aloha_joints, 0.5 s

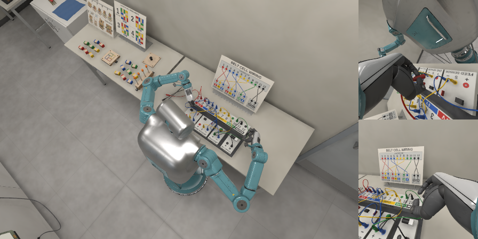R joints -30 61 52 131 98 -60 38, 376 -323 1061, 6 71 -70, 100 -9 0, 9, tips 17 30 106, 18 64 108, 7 44 75. L joints 70 45 -53 113 118 -84 -64, 362 108 1032, 0 -24 -97, 59 78 -19, 1, tips 18 -35 106, 18 -57 108, 6 -45 63. Torso joints 299. Base. Camera -136 -397 2387, 23 34 -91, 62 -77 -13
[1.214, 0.780, -0.927, 1.967, 2.059, -1.463, -1.120, 0.01, 0.018, -0.035, 0.106, 0.018, -0.057, 0.108, 0.006, -0.045, 0.063, -0.531, 1.063, 0.916, 2.291, 1.714, -1.043, 0.658, 0.09, 0.017, 0.030, 0.106, 0.018, 0.064, 0.108, 0.007, 0.044, 0.075, 0.299, 0.000, 0.000, 0.000]

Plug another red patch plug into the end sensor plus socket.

[1.067, 0.645, -0.929, 2.004, 1.951, -1.447, -1.661, 0.00, 0.018, -0.039, 0.105, 0.019, -0.052, 0.105, 0.006, -0.045, 0.063, -0.531, 1.062, 0.916, 2.291, 1.715, -1.042, 0.658, 0.09, 0.017, 0.030, 0.106, 0.018, 0.064, 0.108, 0.007, 0.044, 0.075, 0.299, 0.000, 0.000, 0.000]
